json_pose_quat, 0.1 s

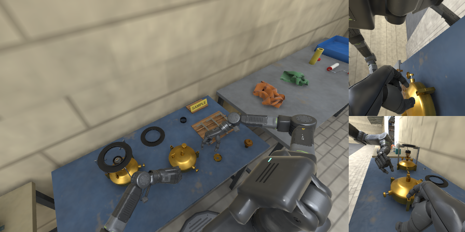R 373 -197 100, -33 46 -82, 60 78 20, 42, tips 15 7 124, 15 86 126, 6 44 74, -10 41 66, -22 39 60. L 363 41 97, 42 -57 -71, 76 65 -6, 15, tips 15 -26 125, 15 -68 125, 7 -43 74, -10 -40 66, -22 -39 60. Base. Camera 39 205 939, 59 -33 -74, -54 -84 -5
{"right": {"position": [0.373, -0.197, 0.100], "rotation": [0.235, -0.280, -0.913, -0.180], "gripper": 0.042, "thumb": [0.015, 0.007, 0.124], "index": [0.015, 0.086, 0.126], "middle": [0.006, 0.044, 0.074], "ring": [-0.010, 0.041, 0.066], "little": [-0.022, 0.039, 0.060]}, "left": {"position": [0.363, 0.041, 0.097], "rotation": [0.335, 0.376, 0.843, -0.187], "gripper": 0.015, "thumb": [0.015, -0.026, 0.125], "index": [0.015, -0.068, 0.125], "middle": [0.007, -0.043, 0.074], "ring": [-0.010, -0.040, 0.066], "little": [-0.022, -0.039, 0.060]}, "base": [0.000, 0.000, 0.000]}

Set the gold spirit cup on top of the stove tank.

{"right": {"position": [0.357, -0.232, 0.081], "rotation": [0.267, -0.404, -0.851, -0.204], "gripper": 0.043, "middle": [0.006, 0.044, 0.075], "little": [-0.021, 0.039, 0.060]}, "left": {"index": [0.015, -0.067, 0.125], "ring": [-0.010, -0.040, 0.065], "little": [-0.021, -0.039, 0.060]}}
